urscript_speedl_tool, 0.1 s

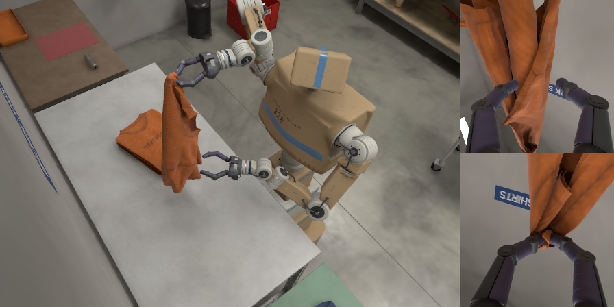R -154 820 887, -93 11 -36, 37 23 -90, 1, tips 0 5 143, 0 23 145. L -67 1219 811, -100 0 8, -8 0 -100, 57, tips 0 38 146, 0 -36 147. Base. Camera 1558, 2 82 58, 100 -3 0

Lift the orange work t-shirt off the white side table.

speedl(in_tool([0.001, -0.004, 0.000, 0.00, 0.00, 0.00]), a=5) # right
rq_move(255) # right
set_thumb([0.000, 0.000, 0.000]) # right
set_index([0.000, 0.000, 0.000]) # right
speedl(in_tool([-0.009, -0.006, 0.098, 0.00, 0.00, 0.00]), a=5) # left
rq_move(137) # left
set_thumb([0.000, 0.000, 0.000]) # left
set_index([0.000, 0.000, 0.000]) # left
set_base([0.000, 0.000, 0.00])
